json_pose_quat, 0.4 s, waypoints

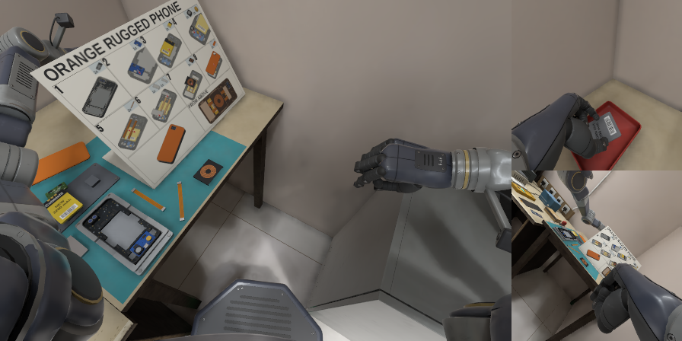R 349 -171 107, 23 40 -89, 11 90 43, 0, tips 21 44 80, 17 48 124, 6 43 74, -10 40 66, -22 39 60. L 702 539 64, 36 -41 -84, -77 -64 -1, 22, tips 15 -20 124, 15 -71 126, 7 -44 68, -10 -41 60, -22 -41 54. Base. Head 6 56. Camera 103 8 488, 55 6 -83, 11 -99 0
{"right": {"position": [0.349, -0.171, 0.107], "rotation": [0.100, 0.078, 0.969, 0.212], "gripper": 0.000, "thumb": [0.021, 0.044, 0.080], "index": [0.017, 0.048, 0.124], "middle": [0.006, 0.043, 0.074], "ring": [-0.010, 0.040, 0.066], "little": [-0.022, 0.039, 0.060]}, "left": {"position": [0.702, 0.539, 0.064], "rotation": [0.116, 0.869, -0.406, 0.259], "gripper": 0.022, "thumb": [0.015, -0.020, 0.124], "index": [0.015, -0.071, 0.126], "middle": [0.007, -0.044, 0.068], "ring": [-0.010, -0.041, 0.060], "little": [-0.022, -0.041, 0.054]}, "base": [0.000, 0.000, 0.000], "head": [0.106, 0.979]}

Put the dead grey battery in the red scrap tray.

{"right": {"rotation": [0.100, 0.079, 0.969, 0.213], "thumb": [0.021, 0.044, 0.081], "middle": [0.006, 0.043, 0.075]}, "left": {"position": [0.702, 0.539, 0.039], "gripper": 0.007, "thumb": [0.015, -0.026, 0.124], "index": [0.015, -0.066, 0.125], "little": [-0.021, -0.041, 0.054]}, "head": [0.103, 0.977]}
